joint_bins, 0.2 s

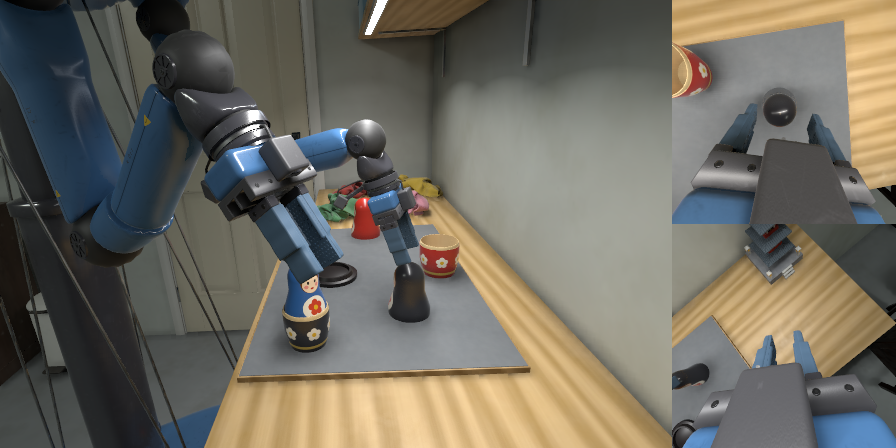R joints 30 5 133 0 -102 0, 461 -436 296, 51 -29 -81, -50 -87 0, 28. L joints -31 28 75 -4 -84 11, 599 -77 151, 32 -11 -94, -33 -94 0, 73. Torso joints 763. Base. Camera 498 -786 449, -4 95 -32, 100 3 -6

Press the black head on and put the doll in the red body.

128 128 128 128 128 128 75 130 130 123 129 131 126 199 128 128 128 128
